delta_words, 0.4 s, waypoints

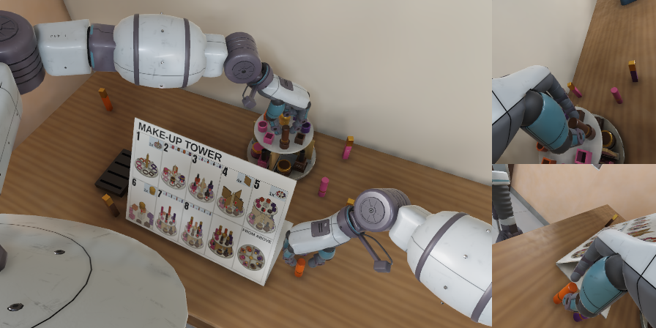R 120 839 340, -6 100 -1, -99 -5 9, 13, tips 22 34 153, 23 81 155, 9 54 93. L 97 734 661, -1 100 0, -99 -1 -17, 9, tips 22 -35 153, 25 -73 155, 9 -56 79. Base. Camera 923, -1 80 60, 100 1 0

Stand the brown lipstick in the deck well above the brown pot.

R down 11 tipaway 0 close 13t500507500i502490500m500500500 L left 2 up 9 away 1 open 12t500507500i498488500m500501504
